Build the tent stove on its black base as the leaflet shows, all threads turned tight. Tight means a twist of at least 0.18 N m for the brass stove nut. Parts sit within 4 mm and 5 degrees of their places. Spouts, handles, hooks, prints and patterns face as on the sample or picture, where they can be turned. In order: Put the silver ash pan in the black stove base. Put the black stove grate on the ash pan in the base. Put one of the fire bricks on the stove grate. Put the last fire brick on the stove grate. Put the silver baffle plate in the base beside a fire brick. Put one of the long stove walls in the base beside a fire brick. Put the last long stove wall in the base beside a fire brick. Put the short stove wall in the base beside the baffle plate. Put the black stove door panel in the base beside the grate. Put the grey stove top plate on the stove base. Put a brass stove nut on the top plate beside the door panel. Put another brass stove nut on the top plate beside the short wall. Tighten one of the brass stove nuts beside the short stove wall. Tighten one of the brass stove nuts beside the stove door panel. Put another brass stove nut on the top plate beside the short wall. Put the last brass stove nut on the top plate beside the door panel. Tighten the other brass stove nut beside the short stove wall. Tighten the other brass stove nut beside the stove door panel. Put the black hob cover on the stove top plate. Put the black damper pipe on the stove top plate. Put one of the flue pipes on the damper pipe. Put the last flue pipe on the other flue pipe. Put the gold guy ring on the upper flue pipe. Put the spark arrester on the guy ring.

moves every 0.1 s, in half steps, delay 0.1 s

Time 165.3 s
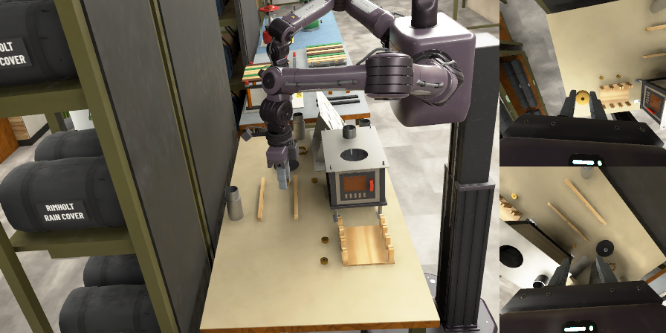C529 R508675673500600500429500570050e573587706 L501672523500600500531500595025e563589484

R501514478500492500500
R496528455500484500500
R492546429500474500500
R492558414500466500500
R490564404500462500500e434532451
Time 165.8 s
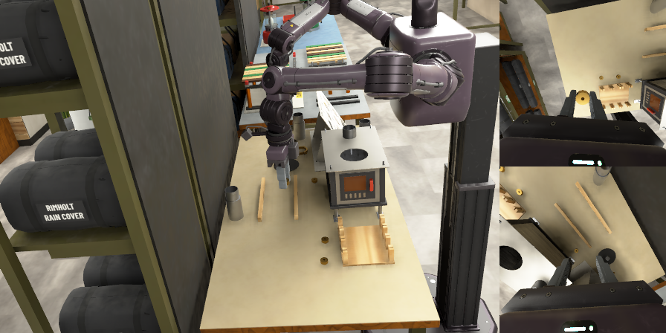C529 R507683661500600500418500558050e567588702 L501672523500600500531500595025e563589484

R491568402499462502500e432536441
R495570402499462502500
R498566401499462502500
R506568402500460500500
R512568403498460499500
